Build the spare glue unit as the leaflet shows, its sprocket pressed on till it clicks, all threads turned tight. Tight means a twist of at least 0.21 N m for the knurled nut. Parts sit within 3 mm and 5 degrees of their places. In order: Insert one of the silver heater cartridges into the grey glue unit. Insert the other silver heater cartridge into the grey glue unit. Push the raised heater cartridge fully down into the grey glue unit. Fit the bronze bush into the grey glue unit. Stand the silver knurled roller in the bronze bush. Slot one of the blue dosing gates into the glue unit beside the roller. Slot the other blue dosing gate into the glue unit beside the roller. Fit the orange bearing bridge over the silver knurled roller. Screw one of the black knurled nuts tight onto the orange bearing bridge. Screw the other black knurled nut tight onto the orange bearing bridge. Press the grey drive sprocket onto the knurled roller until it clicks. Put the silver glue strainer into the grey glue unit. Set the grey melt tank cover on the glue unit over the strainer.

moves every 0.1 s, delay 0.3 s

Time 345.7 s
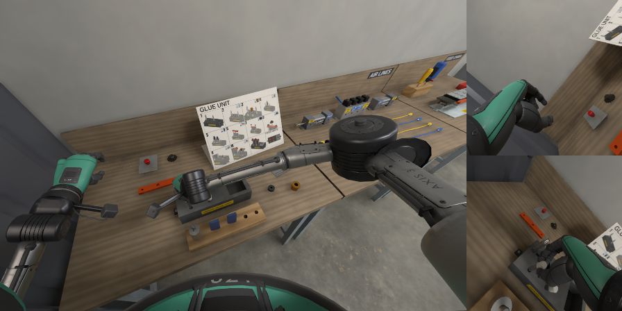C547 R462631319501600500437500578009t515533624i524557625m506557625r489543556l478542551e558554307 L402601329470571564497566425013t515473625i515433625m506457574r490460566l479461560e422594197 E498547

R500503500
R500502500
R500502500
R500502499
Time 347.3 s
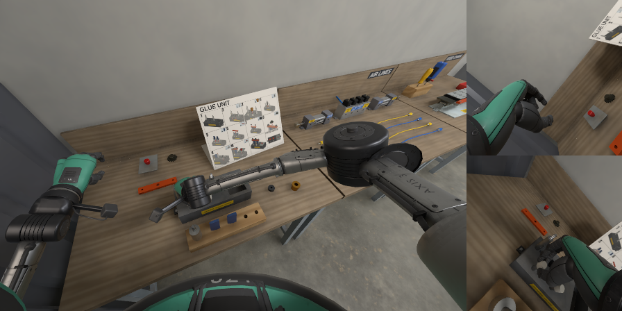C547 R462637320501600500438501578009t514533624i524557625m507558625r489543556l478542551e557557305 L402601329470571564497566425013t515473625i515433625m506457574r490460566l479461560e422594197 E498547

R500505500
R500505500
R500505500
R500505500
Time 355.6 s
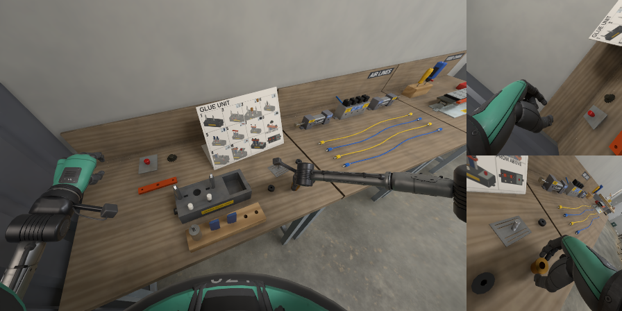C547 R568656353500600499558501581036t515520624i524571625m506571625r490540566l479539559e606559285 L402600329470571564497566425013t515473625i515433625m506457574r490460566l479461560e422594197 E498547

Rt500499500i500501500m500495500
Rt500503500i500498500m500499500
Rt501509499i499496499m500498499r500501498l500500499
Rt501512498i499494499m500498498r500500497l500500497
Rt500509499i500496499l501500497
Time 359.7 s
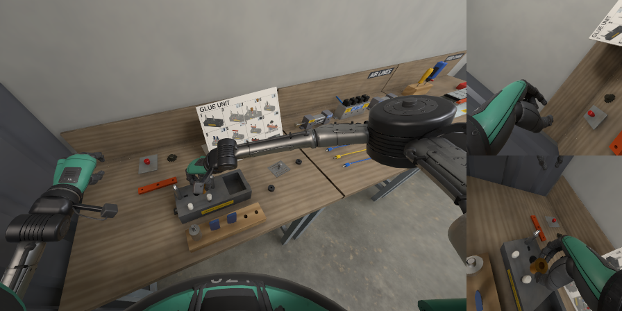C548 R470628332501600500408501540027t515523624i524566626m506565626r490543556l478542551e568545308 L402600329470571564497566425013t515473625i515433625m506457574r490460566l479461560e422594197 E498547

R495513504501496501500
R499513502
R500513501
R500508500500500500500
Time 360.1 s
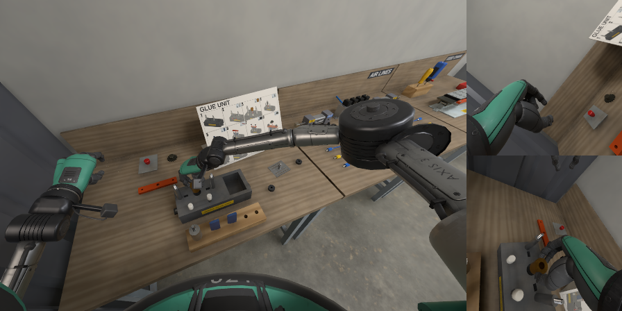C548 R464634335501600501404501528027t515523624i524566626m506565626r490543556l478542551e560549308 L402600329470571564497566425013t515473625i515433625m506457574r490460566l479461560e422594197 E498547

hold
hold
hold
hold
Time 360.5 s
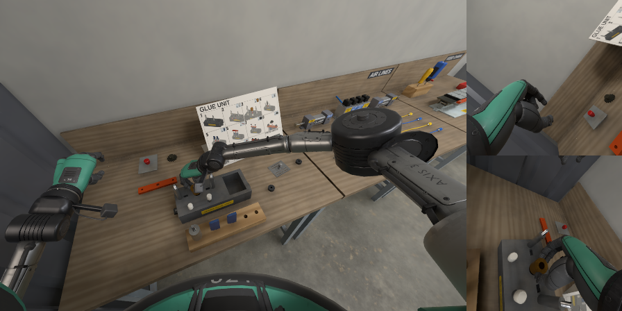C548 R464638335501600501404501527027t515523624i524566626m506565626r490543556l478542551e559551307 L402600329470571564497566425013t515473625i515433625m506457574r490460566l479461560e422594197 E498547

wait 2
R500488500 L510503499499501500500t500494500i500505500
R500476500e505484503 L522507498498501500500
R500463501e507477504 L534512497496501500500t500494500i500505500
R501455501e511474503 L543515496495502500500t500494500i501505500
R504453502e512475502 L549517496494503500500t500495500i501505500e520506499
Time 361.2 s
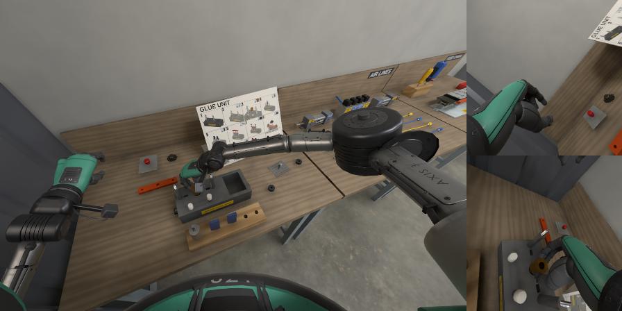C548 R464636335501600501404501527027t515523624i524566626m506565626r490543556l478542551e560550307 L403601329471571564497566425012t515472625i515434625m506457574r490460566l479461560e423594197 E498547

R508456506e514478501 L551517497492502501500t500498500i500502500e510503501
R519469515e519487498 L551518497490501503500t500494498i500506498m500500499r500500499l500500499e505504506
R530483524e523496496 L551518497489501504500t500499500i500502500m501500500r499500500l500501500e501506512
R536493528e523503495 L551518497487500505500t500496499i501503499l500500499e500509519
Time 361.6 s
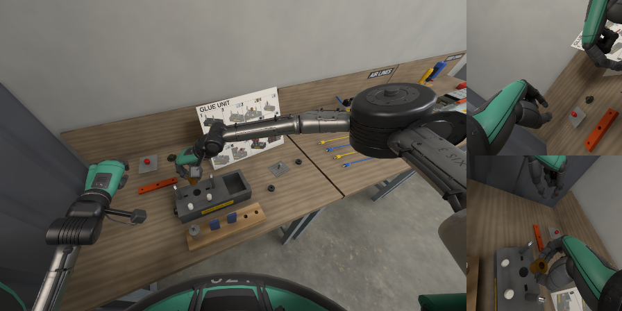C547 R465616337501600501404500527027t515523624i524566626m506565626r490543556l478542551e565538309 L424609328472576558494559420000t515464625i516441626m506457574r490460566l479461560e434597197 E498547

R535496528e520505495 L550517498486499506500t500494498i501505498m500500498r500500498l500500498e503512526
R527498522e514504496 L547516498486499507500t500501500i500500501m500500501r501500500l500499500e502512534
R518499514 L545516498485499509500i499498501r500500501l500500501e501513542
R508499507 L542515498485498510500e506511547
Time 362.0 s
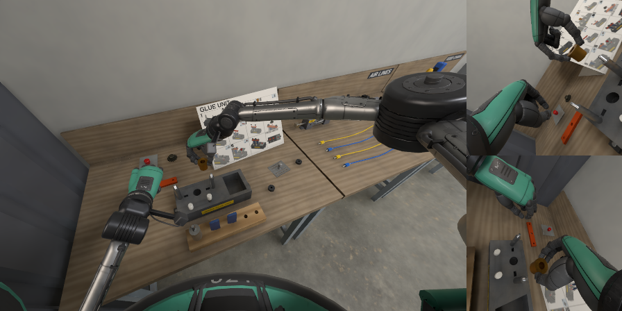C547 R476610345501600501404501527027t515523624i524566626m506565626r490543556l478542551e573537308 L443616327468583546491546412000t515462624i516444625m507457574r490460566l479461559e436600202 E498547

R502499502 L540515498484497510500e514509548
L538514498485498509500e517505546
L535512499487498508500e516502543
L527508499490498506500e513500535
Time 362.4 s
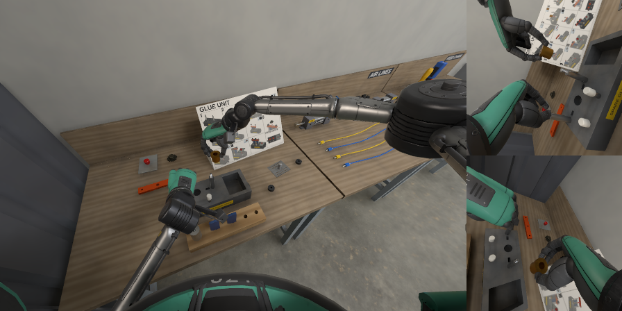C548 R484609352501600501404501527027t515523624i524566626m506565626r490543556l478542551e578539307 L465624325454586524489521403000t515462624i516444625m507457575r490460566l478461560e439606224 E498547

L518505499492499504500e512499522
L508503499496500502500
L502501499
hold
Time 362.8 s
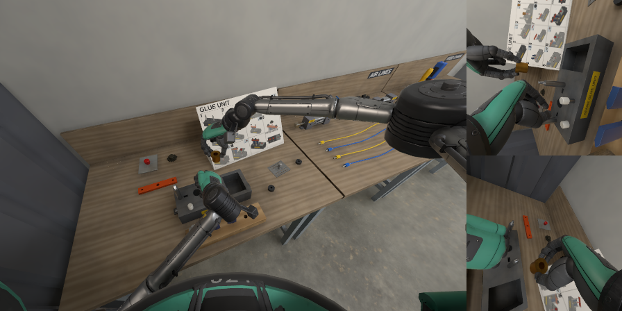C548 R484609352501600501404501527027t515523624i524566626m506565626r490543556l478542551e578538306 L477628325444583509490504401000t515462624i516444625m507457575r490460566l478461560e443606236 E498547

hold
hold
hold
hold
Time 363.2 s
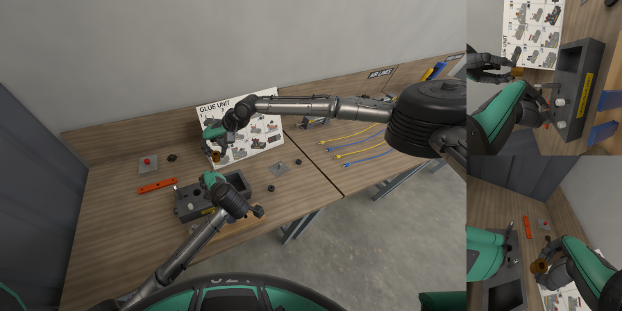C547 R484609352501600501404501527027t515523624i524566626m506565626r490543556l478542551e578538307 L479629324443582506490500400000t515462624i516444625m507457575r490460566l478461560e445606239 E498547

L500501500
L501503500
L501505500
L501505501
L501505501
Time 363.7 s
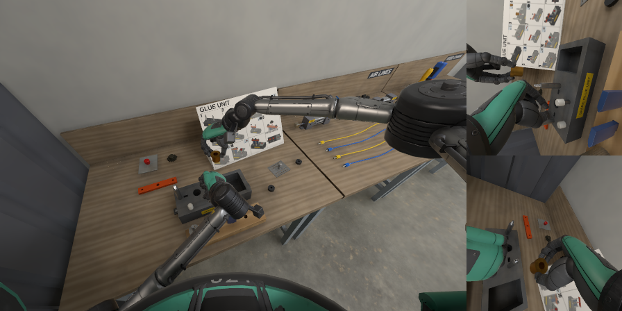C547 R484609352501600501404501527027t515523624i524566626m506565626r490543556l478542551e578539307 L479630324443582506490500400000t515462624i516444625m507457575r490460566l478461560e445606239 E498547

L501504501
L501505500
L501505500
L501505500
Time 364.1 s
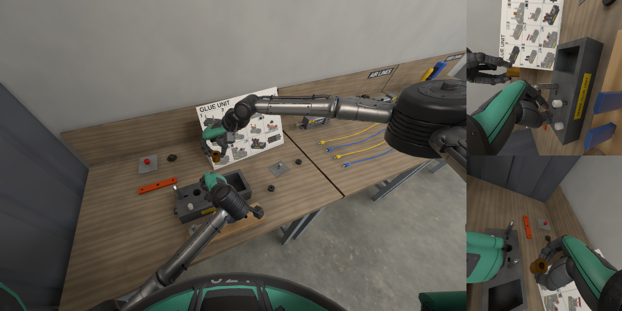C548 R484609352501600501404501527027t515523624i524566626m506565626r490543556l478542551e578538307 L480632325443582506490500400000t515462624i516444625m507457575r490460566l478461560e445606239 E498547

L501504500e496499505
L500503500e493499508
L500503500e493499507
L500504500e496499505
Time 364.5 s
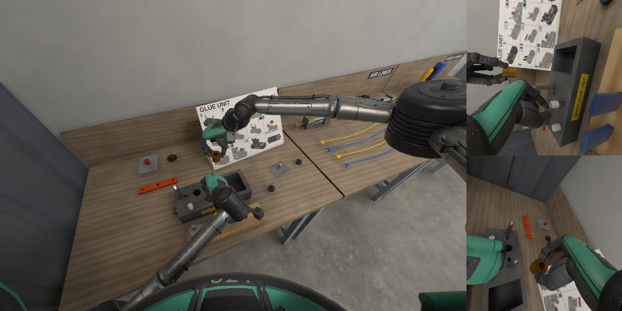C547 R484609352501600501404501527027t515523624i524566626m506565626r490543556l478542551e578539307 L480634325443582506490500400000t515462624i516444625m507457575r490460566l478461560e444606239 E498547

R500499500 L500505500
L500506499499500500500i500499501
L500508499
L500500500499500500500i500498501
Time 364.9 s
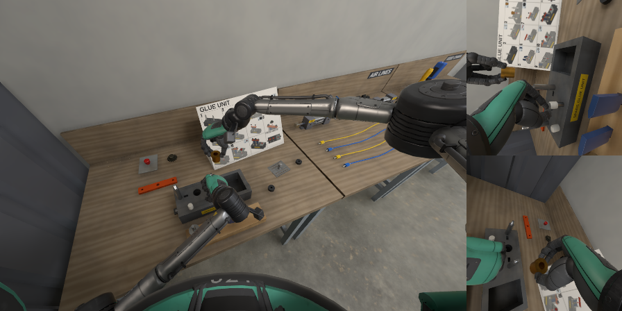C547 R484609352501600501404501527027t515523624i524566626m506565626r490543556l478542551e578539307 L480635325443582506491501400000t515462624i516445625m507457575r490460566l478461560e443606241 E498547

hold
hold
hold
hold
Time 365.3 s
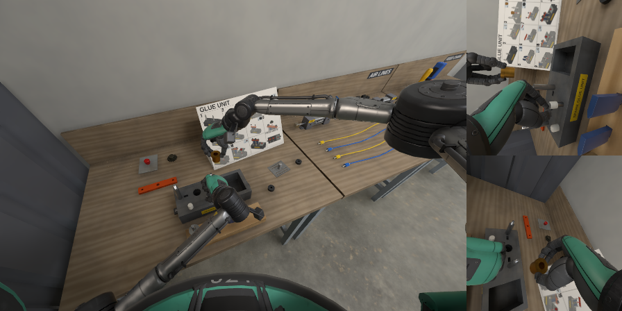C547 R484609352501600501404501527027t515523624i524566626m506565626r490543556l478542551e578539307 L480635325443582506491501400000t515462624i516444626m507457575r490460566l478461560e443606242 E498547

hold
L500500499
L500501499i500501500
L500502499
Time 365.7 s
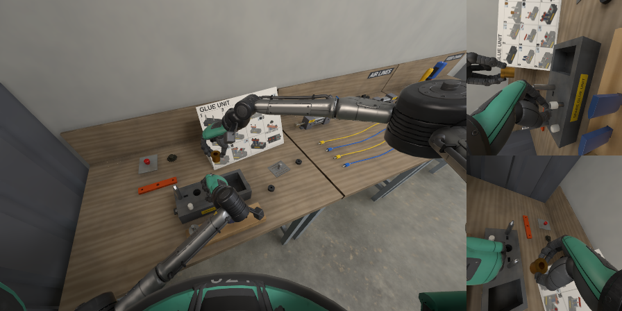C547 R484609352501600501404501527027t515523624i524566626m506565626r490543556l478542551e578539307 L480635325443582506491500400000t515462624i516443626m507457575r490460566l478461560e443606241 E498547

L500504499
L500505499i500501499
L500506499
L500507499
L500508499
hold
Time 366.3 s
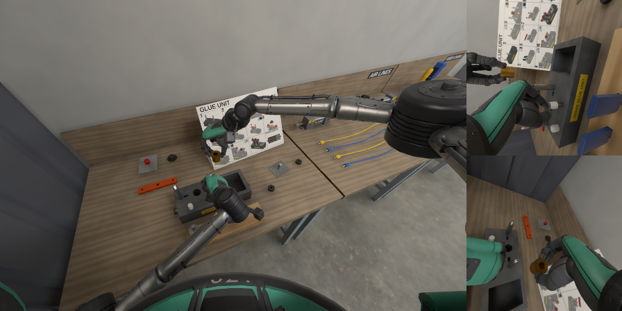C547 R484609352501600501404501527027t515523624i524566626m506565626r490543556l478542551e578539307 L480635325443582506491501400000t515462624i516443626m507457575r490460566l478461560e443606241 E498547

L500509498
L500510498
L499511498
L499511498
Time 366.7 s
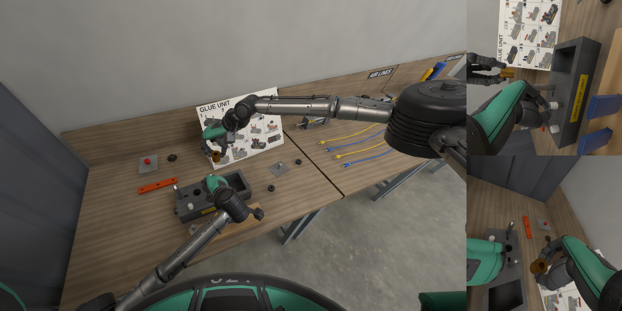C547 R484609352501600501404501527027t515523624i524566626m506565626r490543556l478542551e578539307 L480635326443582507491502400000t515462624i516444625m507457575r490460566l478461560e443606241 E498547

L500511498
L500510498i500501500
L500510498
L499509499i500501501
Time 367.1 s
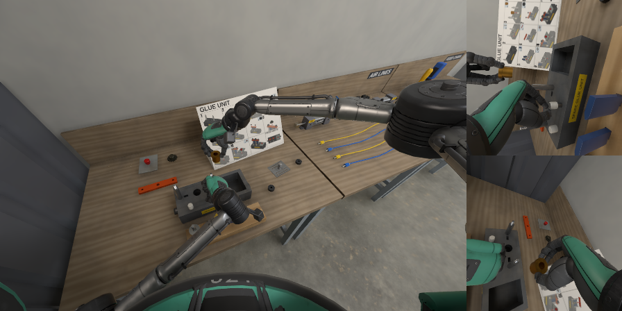C547 R484609352501600501404501527027t515523624i524566626m506565626r490543556l478542551e578539307 L480637326443582507491502400000t515462624i516443625m507457575r490460566l478461560e442606241 E498547

L499510498
L499510498
L499509499
Ri499492498m500494498 L499509499
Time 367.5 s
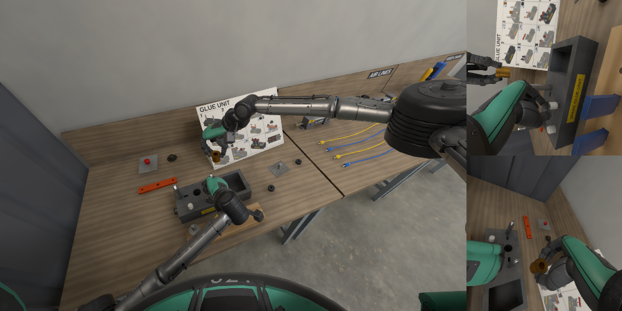C547 R484609352501600501404501527027t515523624i524566626m506565626r490543556l478542551e578539307 L480638326443582507491502400000t515462624i516444626m507457575r490460566l478461560e442606241 E498547

L499509499i500500499
L499509498
L499509498
L499510498
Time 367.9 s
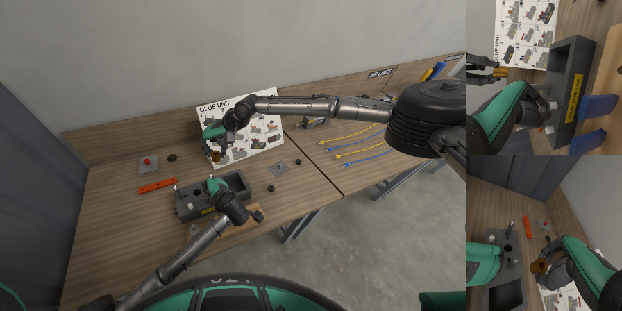C547 R484609352501600501404501527027t515523624i524566626m506565626r490543556l478542551e578539307 L480640325443582507491502400000t515462624i516444626m507457575r490460566l478461560e442606241 E498547

hold
hold
L499493498
L499479499
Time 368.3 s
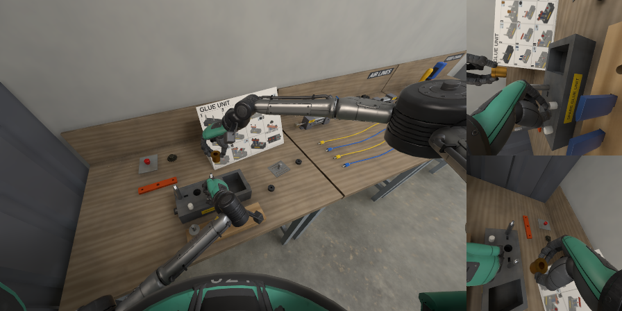C547 R484609352501600501404501527027t515523624i524566626m506565626r490543556l478542551e578539307 L480640325443582507491502400000t515462624i516443625m507457575r490460566l478461560e442606241 E498547

L494465503500501498500
L489461504502501495500
L478461508506502491500
L469463513509503488500e468496495
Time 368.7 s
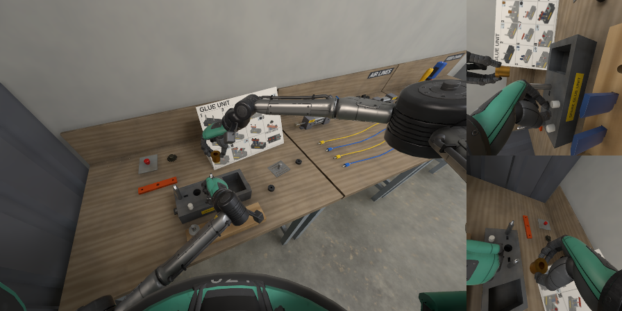C548 R484609352501600501404501527027t515523624i524566626m506565626r490543556l478542551e578538306 L480635325443582506490501400000t515462624i516444625m507457575r490460566l478461560e442606240 E498547

L465465515509504487500
L465465516509503488500
L465465517508502489500
L465466516506502491500
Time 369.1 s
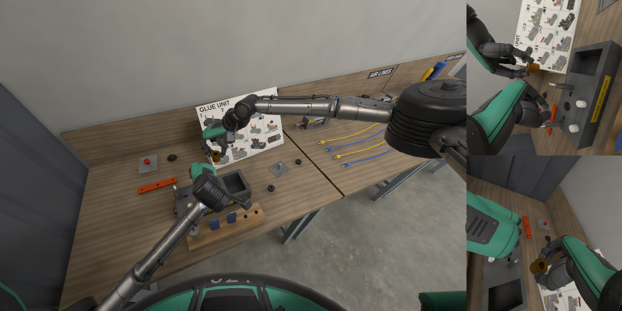C547 R484609352501600501404501527027t515523624i524566626m506565626r490543556l478542551e578539307 L470618330456588517487512402000t515462624i516444625m507457575r490460566l478461560e430604239 E498547

L466465516505502494500
L466465517503501496500
L466465518501501497500
L466465518499500498500
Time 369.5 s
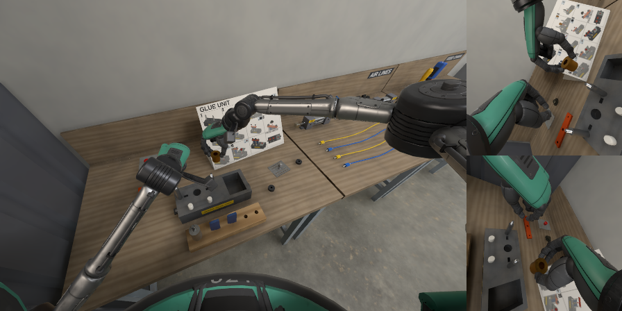C548 R484609352501600501404501527027t515523624i524566626m506565626r490543556l478542551e578538307 L457605336470592527487524404000t515462624i516444625m507457575r490460566l478461560e423602237 E498547

L466465518496499499500e487485531
L466465519494499500500
L466465519491499500500
L467466519489498500500
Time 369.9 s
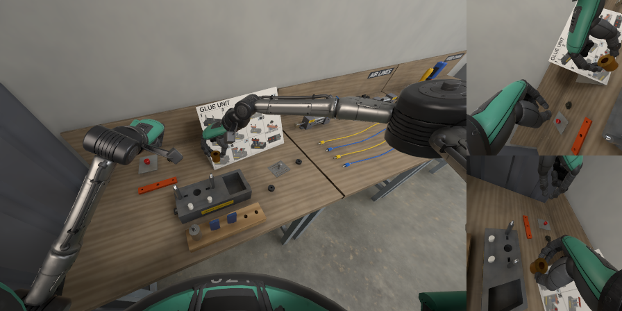C547 R484609352501600501404501527027t515523624i524566626m506565626r490543556l478542551e578538307 L442590344475592529487526404000t515462624i516444625m507457575r490460566l478461560e416598245 E498547

L469467518488498501500
L473471516489498501500
L480478512492499500500
R499499498 L486485507494499500500
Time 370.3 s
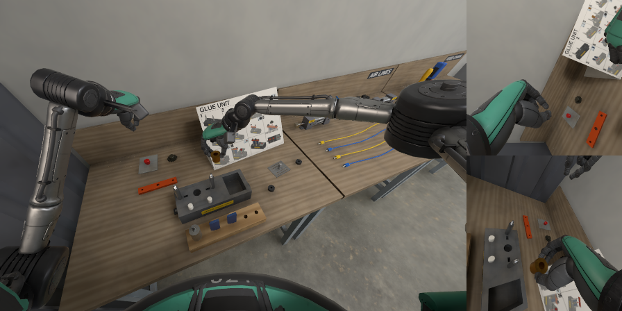C547 R484609352501600501404501527027t515523624i524566626m506565626r490543556l478542551e578539307 L427575351475595516489514402000t515462624i516444625m507457575r490460566l478461560e411588263 E498547

R492499493 L493492503
R484500487
R474501479
R468502474
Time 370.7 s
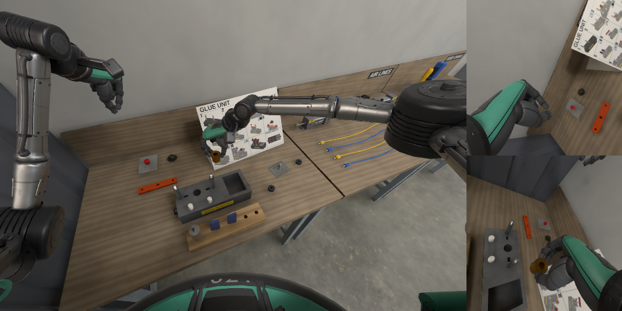C548 R484609352501600501404501527027t515523624i524566626m506565626r490543556l478542551e578539306 L417565356475597503490500400000t515462624i516444625m507457575r490460566l478461560e410577275 E498547

R466504472e478495505
R469508474e478496504
R478516482e483504502
R488523490e486511501
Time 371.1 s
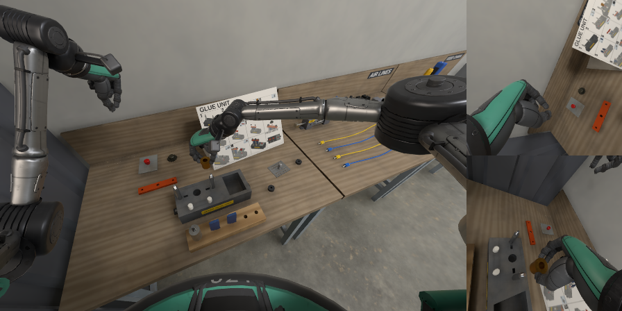C547 R474610344501600501404501527027t515523624i524566626m506565626r490543556l478542551e572537308 L417565356474597502491500400000t515462624i516444625m507457575r490460566l478461560e409577275 E498547

R496531496e489516500
R500535500e491519499
R501536500e493521498
R501534500e493520497
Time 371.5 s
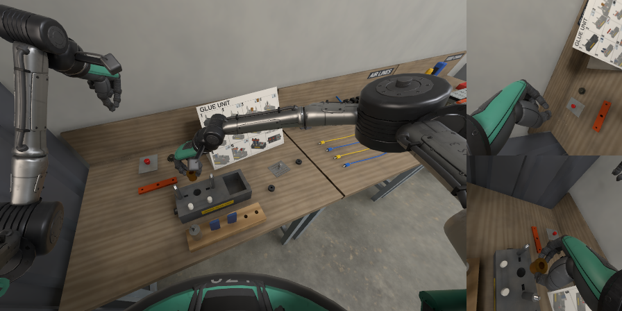C547 R465617336501600501404501527027t515523624i524566626m506565626r490543556l478542551e564539309 L417565356474597502491500400000t515462624i516444625m507457575r490460566l478461560e410577275 E498547

R500528499t503515496m500494497e493516497
R500519500
R500510500
R500503500
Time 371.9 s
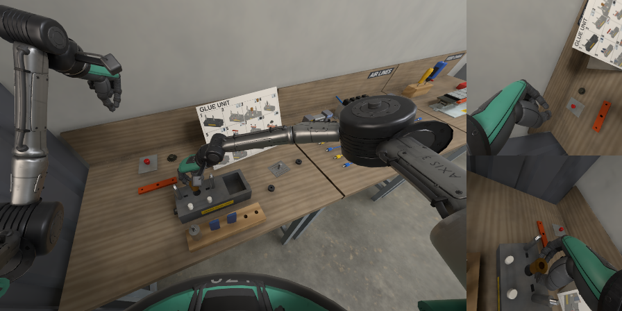C548 R464634335501600500404501527027t515523624i524566626m506565626r490543556l478542551e560549308 L417565356474597502491500400000t515462624i516444625m507457575r490460566l478461560e409577275 E498547

hold
hold
hold
hold
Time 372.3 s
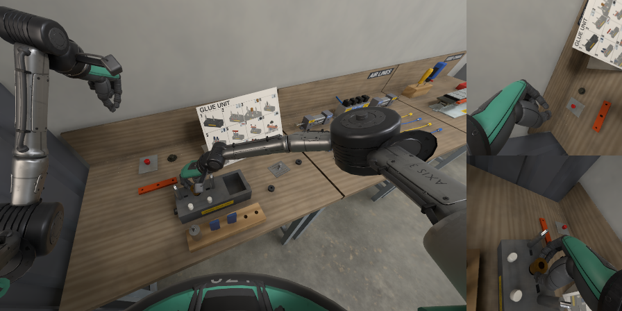C547 R464638336501600501404501527027t517524624i524566626m506564625r490543556l478542551e559551307 L417565356474597502491500400000t515462624i516444625m507457575r490460566l478461560e409577275 E498547

hold
Rt500515497i498491498
R501499500500501500500
R501499500500502500500
R500499500500502500500
R500500500500502500500
R500500499500502500500
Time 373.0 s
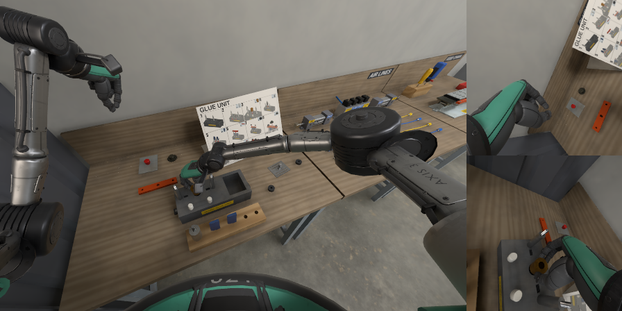C547 R464638336501600501404501528027t516523624i524566626m506564625r490543556l478542551e559551307 L417565356474597502491500400000t515462624i516444625m507457575r490460566l478461560e409577275 E498547

R500500499500502501500
hold
R500499500500502500500
R500499500500502500500
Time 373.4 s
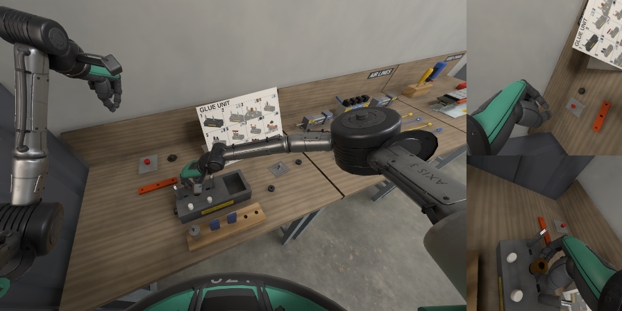C547 R464639336501600501405501531027t515523624i524566626m506564625r490543556l478542551e559551307 L417565356474597502491500400000t515462624i516444625m507457575r490460566l478461560e409577275 E498547

R500499500500502500500
R501500500500502500500
R501500500500502500500
R500499500500502500500
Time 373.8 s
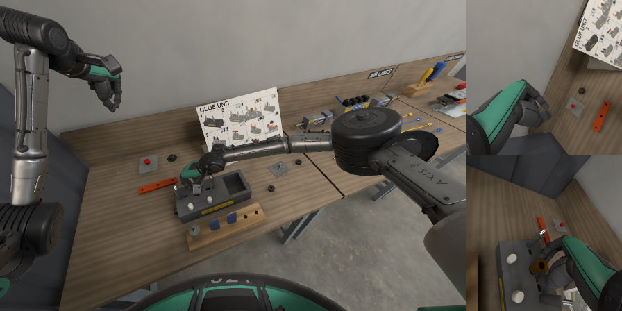C547 R464639336500600501406500534027t515523624i524566626m506564625r490543556l478542551e559551307 L417565356474597502491500400000t515462624i516444625m507457575r490460566l478461560e409577275 E498547

R500499500500502500500
hold
R500500500500502500500
hold
